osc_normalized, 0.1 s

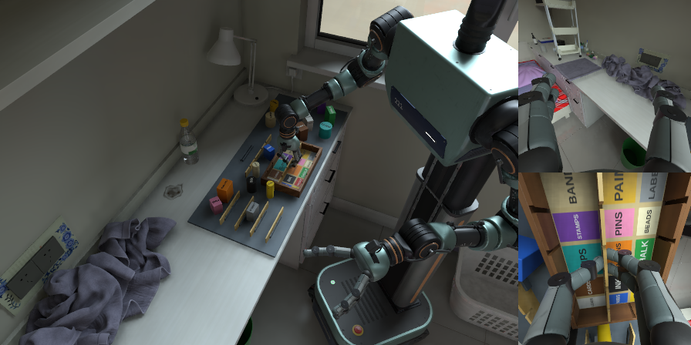R 268 -412 41, -8 6 -99, -69 71 11, 0, tips 0 -7 144, 12 7 146, -12 7 146. L 480 247 396, 98 0 -19, 0 -100 0, 126, tips 0 75 145, 12 -74 147, -12 -74 147. Base. Camera 743 589 1210, -22 -63 -74, -94 34 -1

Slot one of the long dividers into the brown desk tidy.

[0.000, 0.000, 0.000, 0.000, 0.000, 0.000, 0.99, 0.000, -0.033, 0.013, 0.000, 0.029, 0.010, 0.000, 0.029, 0.010, 0.000, 0.000, 0.000, 0.000, 0.000, 0.000, -1.00, 0.000, 0.000, 0.000, 0.000, 0.000, 0.000, 0.000, 0.000, 0.000, 0.000, 0.000, 0.000]
